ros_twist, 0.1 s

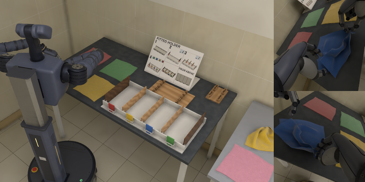R 379 61 38, 11 23 -97, 91 -41 0, 0, tips 17 44 122, 23 60 126, 6 58 125, -10 43 56, -22 41 51. L 500 190 77, -4 -4 -100, -37 93 -2, 41, tips 15 -19 124, 24 -75 125, 6 -75 125, -10 -40 66, -22 -39 60. Base. Camera -1064 -816 1336, 74 15 -66, 22 -97 2

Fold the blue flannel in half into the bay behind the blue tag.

right_twist: {linear: {x: 0.000, y: 0.000, z: 0.000}, angular: {x: 0.00, y: 0.00, z: 0.00}}
right_gripper: {position: 0.000}
right_thumb: {thumb_x: 0.000, thumb_y: 0.000, thumb_z: 0.000}
right_index: {index_x: 0.000, index_y: 0.000, index_z: 0.000}
right_middle: {middle_x: 0.000, middle_y: 0.000, middle_z: 0.000}
right_ring: {ring_x: 0.000, ring_y: 0.000, ring_z: 0.000}
right_little: {little_x: 0.000, little_y: 0.000, little_z: 0.000}
left_twist: {linear: {x: -0.013, y: 0.008, z: -0.018}, angular: {x: 0.02, y: -0.03, z: -0.28}}
left_gripper: {position: 0.041}
left_thumb: {thumb_x: 0.000, thumb_y: 0.000, thumb_z: 0.000}
left_index: {index_x: 0.000, index_y: 0.000, index_z: 0.000}
left_middle: {middle_x: 0.000, middle_y: 0.000, middle_z: 0.000}
left_ring: {ring_x: 0.000, ring_y: 0.000, ring_z: 0.000}
left_little: {little_x: 0.000, little_y: 0.000, little_z: 0.000}
cmd_vel: {linear: {x: 0.000, y: 0.000}, angular: {z: 0.00}}
